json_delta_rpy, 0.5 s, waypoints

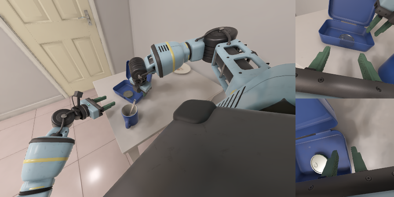R 520 -343 59, 18 -24 -95, -98 -14 -15, 30. L 603 -164 66, 14 -94 -32, -99 -14 0, 65. Camera 194 -57 477, 47 -49 -74, -72 -70 0

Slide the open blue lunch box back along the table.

{"right": {"position": {"x": 2.2, "y": 1.1, "z": -27.0}, "rotation": {"roll": 0.4, "pitch": 0.1, "yaw": 0.0}}, "left": {"position": {"x": -0.8, "y": 11.7, "z": 7.4}, "rotation": {"roll": -0.2, "pitch": 0.1, "yaw": -0.2}}}
